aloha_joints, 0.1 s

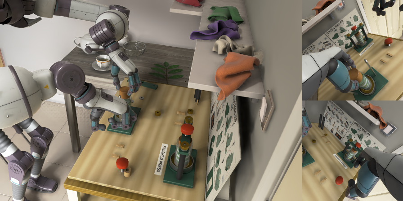R joints 105 70 -77 119 69 -60 32, 687 -276 231, 2 1 -100, 93 37 2, 29, tips 24 24 134, 25 92 135, 8 54 93. L joints 95 42 -73 128 44 -87 67, 624 31 188, 1 0 -100, -97 23 -1, 41, tips 21 -26 153, 34 -87 155, 9 -87 155. Torso joints 451. Base. Camera 936 -907 841, -16 80 -58, 97 24 6
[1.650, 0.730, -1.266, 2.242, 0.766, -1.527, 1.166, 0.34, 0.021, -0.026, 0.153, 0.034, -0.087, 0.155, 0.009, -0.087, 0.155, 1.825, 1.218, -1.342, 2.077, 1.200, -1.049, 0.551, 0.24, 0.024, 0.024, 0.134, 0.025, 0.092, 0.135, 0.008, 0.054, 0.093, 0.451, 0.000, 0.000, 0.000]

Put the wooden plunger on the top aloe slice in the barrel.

[1.642, 0.730, -1.269, 2.241, 0.756, -1.521, 1.166, 0.22, 0.022, -0.037, 0.150, 0.033, -0.081, 0.153, 0.009, -0.081, 0.153, 1.825, 1.218, -1.342, 2.077, 1.200, -1.049, 0.551, 0.24, 0.024, 0.024, 0.134, 0.025, 0.092, 0.135, 0.008, 0.054, 0.093, 0.451, 0.000, 0.000, 0.000]
